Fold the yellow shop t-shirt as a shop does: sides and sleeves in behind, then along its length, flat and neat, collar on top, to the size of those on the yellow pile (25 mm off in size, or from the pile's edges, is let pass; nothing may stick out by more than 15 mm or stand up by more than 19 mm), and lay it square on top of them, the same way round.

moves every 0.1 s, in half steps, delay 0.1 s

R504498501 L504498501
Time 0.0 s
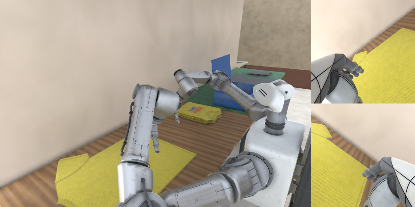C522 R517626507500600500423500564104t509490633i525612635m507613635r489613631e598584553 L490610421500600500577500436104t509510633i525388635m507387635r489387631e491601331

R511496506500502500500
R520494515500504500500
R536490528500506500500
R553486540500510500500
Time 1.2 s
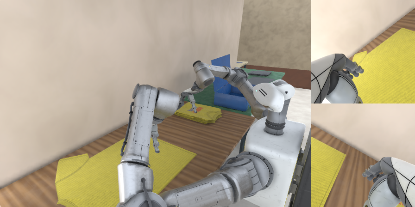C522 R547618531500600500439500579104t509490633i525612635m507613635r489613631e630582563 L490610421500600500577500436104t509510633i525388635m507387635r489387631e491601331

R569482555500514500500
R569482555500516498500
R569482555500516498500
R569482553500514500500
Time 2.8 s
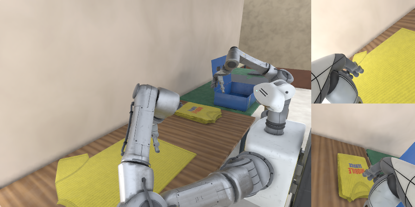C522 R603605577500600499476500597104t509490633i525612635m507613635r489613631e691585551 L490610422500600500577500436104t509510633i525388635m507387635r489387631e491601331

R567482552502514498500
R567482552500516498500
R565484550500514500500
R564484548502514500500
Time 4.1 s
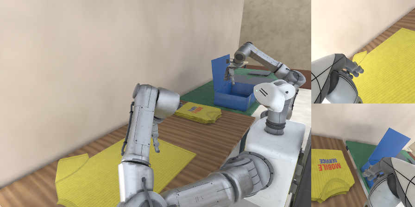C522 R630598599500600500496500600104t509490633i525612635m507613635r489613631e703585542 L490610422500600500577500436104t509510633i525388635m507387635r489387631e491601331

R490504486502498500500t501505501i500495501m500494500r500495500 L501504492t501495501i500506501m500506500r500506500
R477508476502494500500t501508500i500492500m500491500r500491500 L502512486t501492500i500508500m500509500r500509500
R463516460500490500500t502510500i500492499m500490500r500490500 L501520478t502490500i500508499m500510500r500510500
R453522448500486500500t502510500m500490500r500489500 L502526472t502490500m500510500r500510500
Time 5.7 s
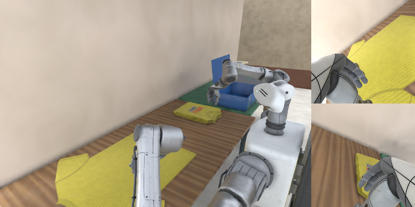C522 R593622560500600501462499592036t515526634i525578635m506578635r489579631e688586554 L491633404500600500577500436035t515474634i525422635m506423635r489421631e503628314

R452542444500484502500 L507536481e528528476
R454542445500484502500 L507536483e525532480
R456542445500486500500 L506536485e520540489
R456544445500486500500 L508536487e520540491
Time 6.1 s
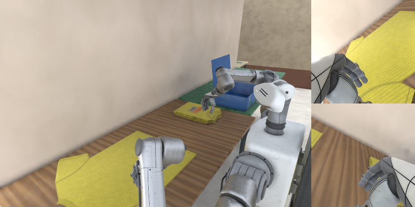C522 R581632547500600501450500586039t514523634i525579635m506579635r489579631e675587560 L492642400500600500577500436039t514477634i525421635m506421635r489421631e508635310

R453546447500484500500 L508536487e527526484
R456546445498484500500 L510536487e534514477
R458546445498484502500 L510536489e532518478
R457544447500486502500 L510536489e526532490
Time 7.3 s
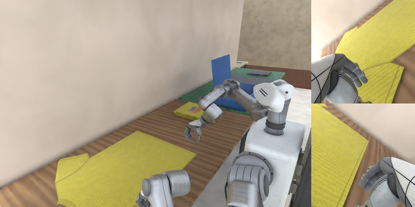C522 R553666513500600501426500568039t514523634i525579635m506579635r489579631e622601567 L496668393500600500577500436040t514477634i525421635m506421635r489421631e527657303

R478538468498492500500 L507526497
R487526478498494502500 L506516499
R496512489 L504506499
hold
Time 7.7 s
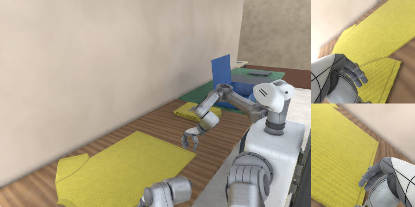C522 R548673506500600500423500564039t514523634i525579635m506579635r489579631e611608565 L496673393500600500577500436040t514477634i525421635m506421635r489421631e533661302

hold
R502498500
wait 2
R504496501 L504496501
hold
R504498501
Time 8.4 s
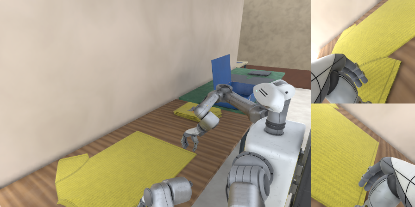C522 R548673506500600500423500564039t514523634i525579635m506579635r489579631e611608564 L496673393500600500577500436040t514477634i525421635m506421635r489421631e533661302

hold
hold
R509516497 L504514499
R515532494 L507530497
R513534494 L507534497
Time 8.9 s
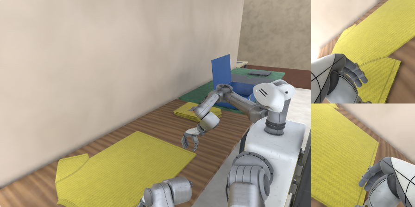C522 R548674506500600500423500564039t514523634i525579635m506579635r489579631e611609565 L497674393500600500577500436040t514477634i525421635m506421635r489421631e534662301

R506528499 L504528499
R502522500 L502522500
R502516500 L502514500
R502510500 L502508500
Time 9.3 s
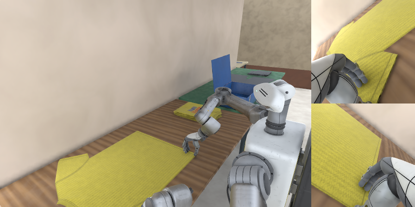C522 R550681505500600500423500564039t514523634i525579635m506579635r489579631e610614565 L497681392500600500577500436040t514477634i525421635m506421635r489421631e539666301

R502506500 L502506500e503492494
Le501488492
L502502498
Ri500500501 Lt500500501
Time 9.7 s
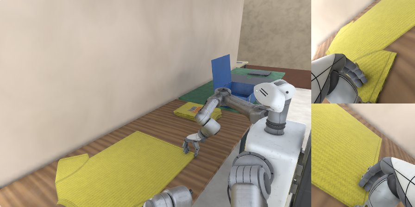C522 R550682505499600500423499564039t514523634i525578635m506578635r489579631e609614565 L497682392500600500577500436040t514477634i525421635m506421635r489421631e540665300

Rm500501501 Li500500501
Rt500501501m500500501r500498500 L502502500t500499500m500501500r500502500
R502504502500500498500t501504500i500497500m500496500r500495500 L500504502t501496500i500504500m500504500r500505500
R499504504i500494500m500495500r500495500 L497504504t501495500i500506500r500505500
R497504504t501505500i500494500m500495500r500495500 L497504504i500506500m500504500r500505500
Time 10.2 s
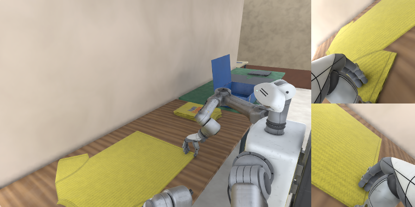C522 R550682506499600500423499564037t514524634i525577636m506577635r489577631e609614564 L497682392500600500577500436038t514476634i525422636m506422635r489423631e540665300

R499504504i500494500m500496500r500495500 L497504504t501495500i500506500m500504500r500505500
R500504502t500503500i500494500m500496500r500495500 L497504504t501495500i500506500m500504501r500505500
R500504502t501504500i500494500m500496500r500495500 L497504504t501495500i500506500m500504501r500505500
R499504504t501504500i500494500m500496500r500495500 L497504504t501495500i500506500m500505500r500505500
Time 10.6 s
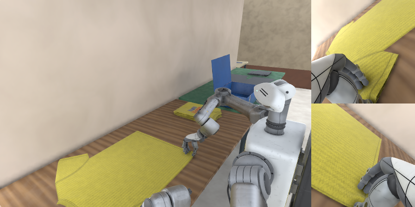C522 R549682506499600501423499564027t515529634i525572636m506572635r489571631e610614565 L496682393500600500577500436029t515473634i525428636m506427635r489429631e538664301

R499504504t501504500i500494499m500496500r500495500 L497504504t501495500i500507500m500506500r500505500
R499504504t501504500i500493499m500496500r500495500 L497504504t501494500i500507500m500505500r500505500
R499504504t501504500i500494500m500496500r500495500 Lt501494500i500507499m500505500r500505500
R499504504t501504500m500496500r500495500 L500506502t501494500i500508499m500506500r500505500
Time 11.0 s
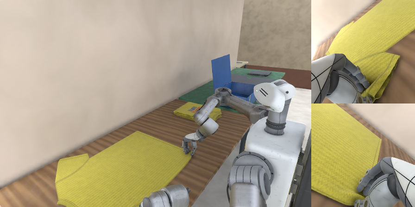C522 R548682507499600501423499564017t516533634i525565635m506567635r489565631e610614565 L495682394500600500577500436018t515468635i525434636m506433636r489435631e537664301

R500504502t501504500i500495500m500496500r500495500 L497504504t501494500i500507500m500505500r500505500
R498504502t501504500i500494499m500496500r500495500 L497504504t501493500i500506500m500505500r500505500
R497504504t501504500m500496500r500494500 L497506504t501493500i500507499m500506500r500505500
Rt501504500i500495500m500496500r500494500 Lt501493500m500505500r500505500
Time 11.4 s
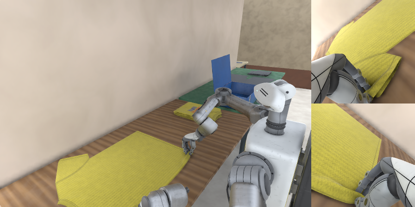C522 R547682508500600501423499564007t516537634i525559636m506562635r489559632e610614565 L494682395500600500577500436005t516462635i525443636m506440636r489441632e535664302

Rt501505500m500496500r500495500 Lt501497499i500504499m500506500r500505500
Rt501506499i500495499m500496500 L500506500t501493498i499502499m500501499
Rt501508499m500495500 Lt502480493i497509496m500505497
Rt501503499i500499499m500495500 Lt504467487i495515493m499508495
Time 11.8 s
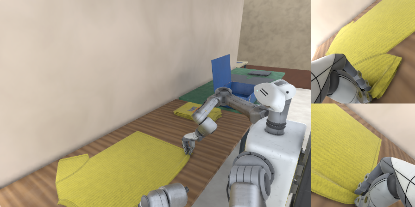C522 R546682508500600500423500564001t516539635i525554636m507557635r489552632e610614565 L494682395500600500577500436000t517461636i526447635m506445636r489448632e535664302

Rt501504499i499499500m500497500 Lt506458480i494520490m499510495
Rt502518494i497492497m499496498 Lt506459480i493518491
Rt504531488i496485494m499493496 Lt505460480i492516492
Rt505540481i495480490m499490494 Lt505461480i492519490
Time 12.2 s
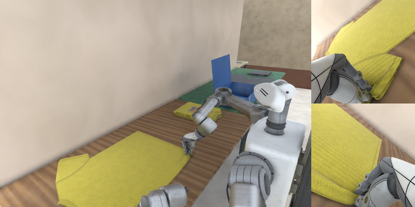C522 R546682508500600500423500564000t516538635i525554636m507554636r489551632e610614565 L494682395500600500577500436000t517458635i527448635m506447635r489448632e535664302

Rt505539481 Lt505462481
Rt505538481i493480490 Lt505463481i493521490
R502500500t505538482 L502496502t505463481
R502494500t505538482 L502482502t505463481
R502488500t505538481 L500470502t505462481
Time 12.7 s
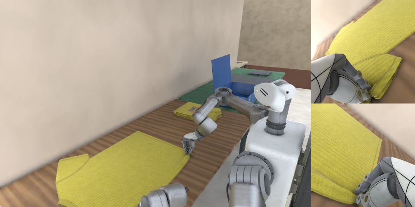C522 R546682508500600500423500564000t517541635i526554636m506554635r489551632e610614565 L494682395500600500577500436000t517457635i526446636m506447635r489448632e535664302

R502484502t505537481 L500460502t505462481
R502482502t505537481 L495454505t505462481
R499482504t505537481 L491450509t505462481e456472514
R497482506t505537481 L486448512t505462481
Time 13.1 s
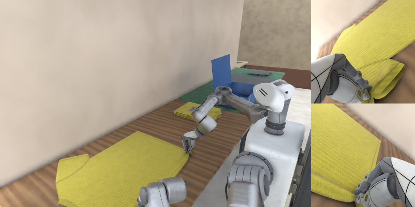C522 R546679508500600500423500564000t517542635i526554636m506554635r489551632e611612565 L493674396500600500577500436000t517456635i526446636m506447635r489448632e529659303

R495482507t505537481 L481446517t505462481
R493480507t505537482 L477446521t505462481m500509495
R493480509t505537482 L472448524t505462481
R490482511t505537481 L468450527t505462481
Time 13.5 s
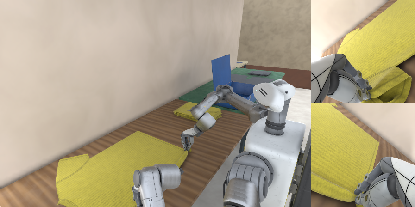C522 R544675510500600500423500564000t517542635i526554636m506554635r489551632e612609565 L488663399500600500577500436000t517456635i526446636m506447635r489448632e518650306

R488482512t505537481 L465452531t505462481
R488484512498500500500t505537481 L465458531500500500500t505462481
R488488510496500497500t505537481 L465466531498500500500t505462481
R490490511495500495500t505537482 L468472527498500498500t505462481
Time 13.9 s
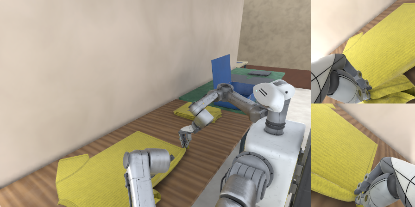C522 R541672512501600500423501564000t517542635i526554636m506554635r489551632e613607565 L480653406501600499577499436000t517456635i526446636m507447635r489448632e507638311

R493492509495500495500t505537482 L472478522t505462481
R495494505t505537481 L484486514500500500500t505462481
R500496502t505537481 L495494507t505462481
R502498500500500500500t505537481 Lt505462481
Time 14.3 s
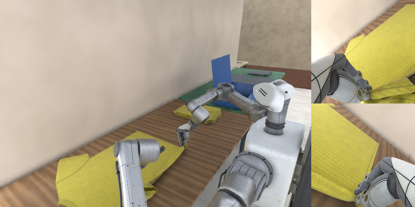C522 R539670514504600497423505564000t517542635i526554636m506554635r489551632e613606565 L474649411502600498577497436000t517456635i526446636m507447635r489448632e502630315

Rt505537482 Lt505462481
Rt505537482 Lt505462481
Rt505537481 Lt505462481
Rt505537481 Lt505462481
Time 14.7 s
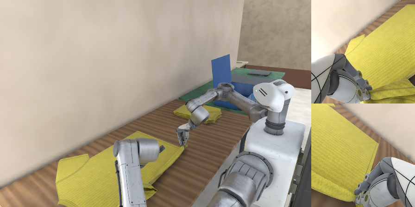C522 R539670514504600497423505564000t517542635i526554636m506554635r489551632e613606565 L474649411502600498577497436000t517456635i526446636m507447635r489448632e502629316

Rt505537481 Lt505462481
Rt505537482 Lt505462481
Rt505537482 Lt505462481
R502498502t505537481 L500496502t505462481
R497496506498500498500t505537481 L488490510t505462481e485496518
R493494509497500495500t505537481 L474484522498500498500t505462481
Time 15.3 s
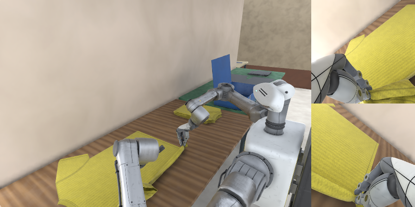C522 R539670514504600497423505564000t517542635i526554636m506554635r489551632e613606565 L474649411502600498577497436000t517456635i526446636m507447635r489448632e502629316

R488492512495500493500t505537482 L463482533497500495500t505462481
R483492516493500493500t505537482 L456482538t505462481
R481492517493500493500t505537481 L449484543498500498500t505462481
R481494517493500493500t505537481 L445488544498500498500t505462481
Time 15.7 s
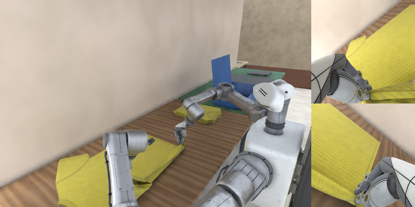C522 R536669517510599492424512563000t517542635i526554636m506554635r489551632e613606565 L464645418505600496577494436000t517456635i526446636m507447635r489448632e495625323

R481496519493500493500t505537482 L445492546496500497500t505462481
R481498517493500493500t505537482 L445498546496500497500t505462481e459520571
R481500517493500493500t505537482 L447502547498500498500t505462481e463524573
R483502518493500493500t505537482 L447508547498500498500t505462481
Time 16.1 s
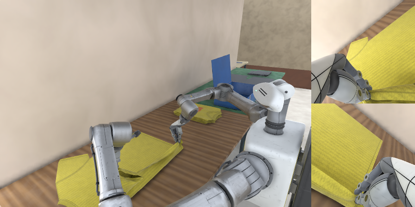C522 R531668520516598487425520562000t517542635i526554636m506554635r489551632e612607565 L452644428508599493577489437000t517456635i526446636m508447635r489448632e486627337

R483504518493500493500t505537481 L447512545498500498500t505462481
R483504518493500493500t505537481 L451516543496500497500t505462481
R486506514495500493500t505537481 L456520538t505462481
R488506512495500495500t505537482 L463522533498500500500t505462481
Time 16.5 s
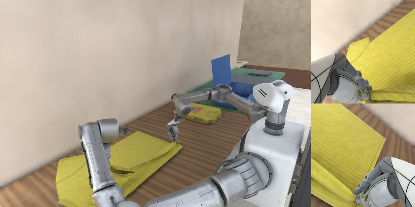C522 R528669524521596483426527561000t517542635i526554636m506554635r489551632e610609564 L442647437511599491576485437000t517456635i526446636m508447635r489448632e480630351

R491504509497500495500t505537482 L472520524t505462481
R495504507496500497500t505537482 L479514517500500500500t505462481
Rt505537482 L491506509500500500500t505462481m498510495
R502500502500500500500t505537481 L499500504t505462481
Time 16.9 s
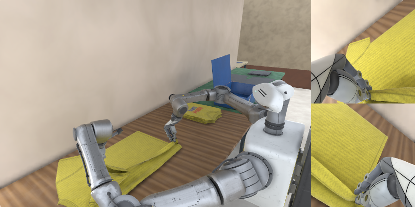C522 R525671526525595479427532560000t517542635i526554636m506555635r489551632e608610564 L434652443513599490576484437000t517456635i526446636m507447635r489448632e478631358

Rt505537481 Lt505462481
Rt505537481 Lt505463481
Rt505537482 Lt505462481
Rt505537482 Lt505462481
Rt505537481 Lt505462481
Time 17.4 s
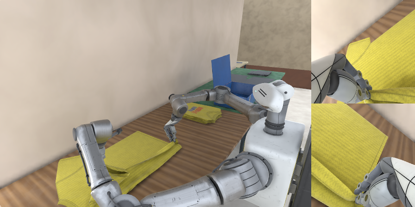C522 R525671526525595480427532560000t517542635i526555636m506555635r489551632e608610564 L434652443513599490576484437000t517455635i527445636m506452633r489448632e477631359

Rt505537481 Lt505463481i492522489
Rt505537481 Lt505463481
Rt505537481 Lt505463481
Rt505537481 Lt505464481
Rt505537481 Lt505464481
Rt505537481 L502498500t505464481
R495502507498500498500t505537481 L495506503t505464481
R484506514497500495500t505537481 L487518508498500498500t505464481
R481512517495500495500t505537481 L479530517496500497500t505464481
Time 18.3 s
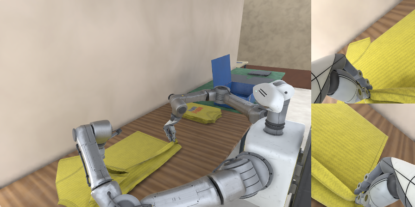C522 R524671527526594479427533560000t517542635i526554636m506555635r489551632e607610563 L433653443513599490576483437000t518454635i528445636m506452633r489448632e477632359

R486512514495500495500t505537482 L472536522496500497500t505464481
R490514511495500493500t505537482 L472540524496500497500t505464481
R492514511493500493500t505537481 L474542522498500498500t505464481
R493516509493500493500t505537481 L479546519498500498500t505464481i491523489e498528538
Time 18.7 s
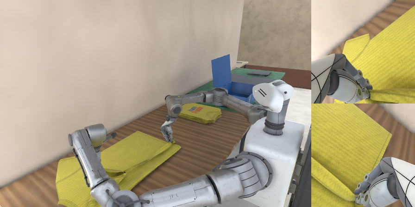C522 R520674530531592475429540559000t517542635i526555636m506555635r489551632e604613562 L427662448516598487575479437000t518454635i528445636m506452633r489448632e476634365

R493516507495500493500t505537481 L483546516496498497500t505464481
R495516505495500495500t505537481 L488546512t505464481
R499514504497500495500t505537481 L493544509498500500500t505464481
R502512502498500498500t505537481 L495536505t505464481
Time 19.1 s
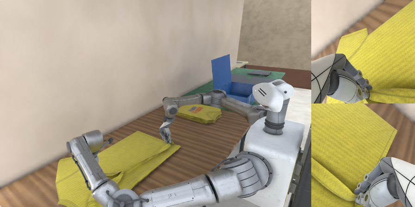C522 R519678531535589471432546557000t517542635i526555636m506555635r489551632e601616561 L423672451518597485575476438000t518454635i527445636m506452633r489448632e476639371

R500508500t505537481 L500528502t505464481
R502506500t505537482 L502520500t505464481
R502504500t505537482 L502514500t505464481
Rt505537481 Lt505464481
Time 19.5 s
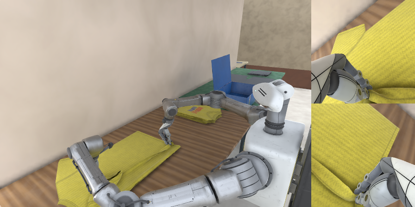C522 R519680531536588470432547556000t517542635i526555636m506555635r489551632e601617561 L422678451518597484575476438000t518454635i527445636m506452633r489448632e477642372

R504500501t505537481 L504500501t505464481
Rt505537481 Lt505464481
Rt505537481 Lt505464481
Rt505537481 Lt505464481
Rt505537481 Lt505464481
Rt505537481 Lt505464481
R502498500t505536482 Lt505464481
R502498500505500507500t503526488i495487494m500496497r500506500 L500496502504500503500t503475488i494514494m500498500r500495501
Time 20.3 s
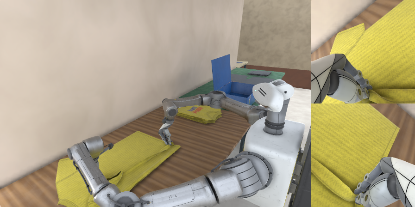C522 R519680531536589470432547556000t517542635i526555636m506555635r489551632e601617561 L422679451518597484575476438000t518454635i527445636m506452633r489448632e477642372

R500496500510500514500t499503497i499506500m501511500r500514501 L499496504505500505500t499501498i499496499m500489502r499482502
R502496502514500516500t497483500i501520500m500517500r500526502 L500496502507500509500t497518499i499486499m501477502r500478501
R502496502514500516500t497479500i500521499m500521500r500518500 L500498502507500509500t496521501i500480499m501472504r500481499
R500496502514500516500t497480500i499518499r500508498 L497498504507500509500t496522500i499481499m500482501
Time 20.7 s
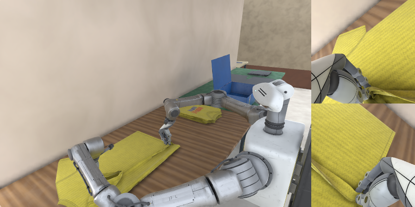C522 R518680532529593476429538559006t517541633i525562636m507564635r489566633e603616562 L421679452515598488576481437001t517457633i526439636m506441634r488433633e477643370

R500496502514500516500t499492499i499508499m500507500r500504498 L497498506507500509500t498510500i499490500r500495499
R500498502513500518500t500499500i500504500 L497498504507500509500i500498500m500499499
R500498502513500518500i500501500 L499496504507500507500
R502496500514500516500i500499500 L499496504507500507500t500499500i500501500
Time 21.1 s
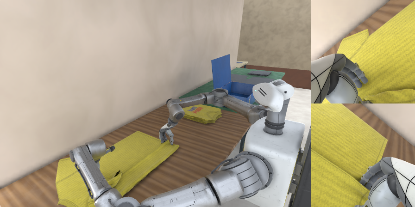C522 R517680532519597485425524562039t514523634i525579635m506578635r489576631e606615563 L420679453509599492577488437038t514477634i525422635m506423635r489423632e478644368

R502496500514500516500i500498500 L497498504509500509500
R500498502514500516500 L497498504509500509500
R500498502514500516500 L497498504507500509500
R499498504510500512500 L495498505
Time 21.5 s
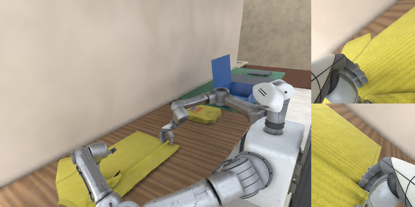C522 R516680533505600496423506564038t514524634i525578635m506578635r489578631e608614564 L419679454502600498577497436037t514476634i525422635m507422635r489422632e479646365

R495500507 L493498507503500505500
R488500512501500504500 L488496514
R483498516503500505500 L483498518503500505500
R481498519503500505500 L479496521503500505500e498510530
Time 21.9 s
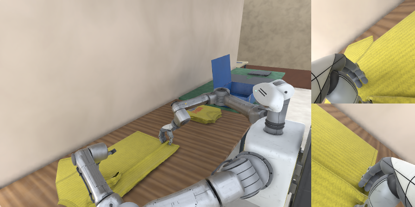C522 R514680535499600501423498564038t514524634i525577635m506578635r489578631e608614564 L416679456499600501577501436037t514476634i525422635m507422635r489422632e479647366

R479498519503500505500 L477498521505500505500
R479498519505500507500 L477498521505500507500
R481498517 L481496519
R488498514503500505500 L486496514501500504500
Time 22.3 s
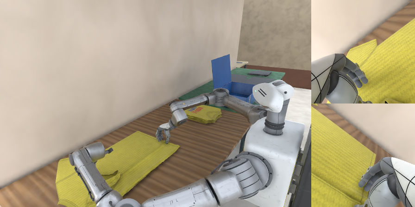C522 R509680539495600504423494564038t514524634i525577635m506578635r489578631e607614563 L411679461496600504577506436037t514476634i525422635m507422635r489422632e478648371

R493498509 L490496511501500504500
R495498503 L495498505
hold
hold
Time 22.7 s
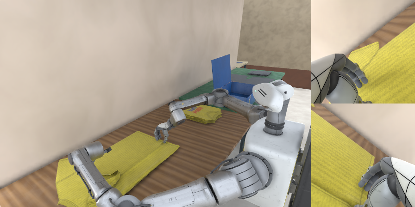C522 R506680541494600505423492564038t514524634i525577635m506578635r489578631e606615563 L408679463493600505577508436037t514476634i525422635m507422635r489422632e478648374

L504496501
R504498501
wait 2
L504496501502500500500
R504498501
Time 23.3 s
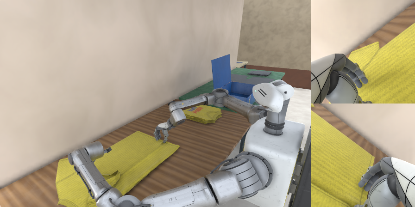C522 R506680541493600506423491564038t514524634i525577635m506578635r489578631e606615563 L408679463493600505577508436037t514476634i525422635m507422635r489422632e478648374

hold
hold
hold
R502492498 L502484500498500498500
R502484498498500498500 L502468498497500495500
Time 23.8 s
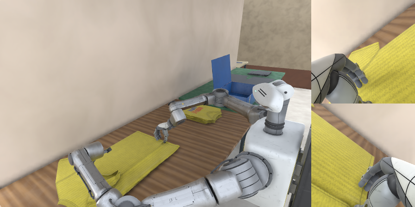C522 R506680541494600506423492564038t514524634i525577635m506578635r489578631e606615563 L408679463494600506577509436037t514476634i525422635m507422635r489422632e478648373

R502472500497500495500 L504452499493500495500
R502466502495500495500 L509444497491500493500
R502462502495500495500 L511442492495500493500
R502458500495500493500 L516448486497500495500
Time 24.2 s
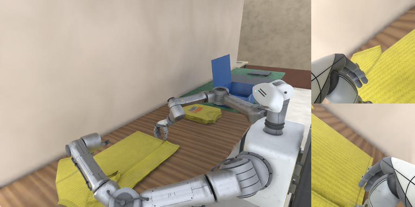C522 R506674541497600503423496564038t514524634i525577635m506578635r489578631e606612563 L409669463498600501577502436037t514476634i525422635m507422635r489422632e476641376

R502456498 L523454479
R502456500498500498500 L529458470
R504458501498500498500 L538464459
R504458501 L546468450
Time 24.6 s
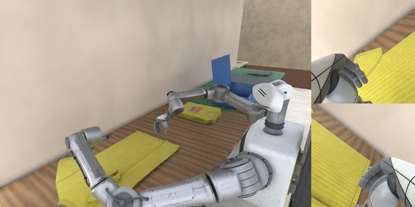C522 R506666541499600501423499564038t514524634i525577635m506578635r489578631e606607562 L413661458499600500577501436037t514476634i525422635m507422635r489422632e476637371

R502460500 L551474445
R502462500 L551480445
R502472500 L543488456
R502480500 L531494468
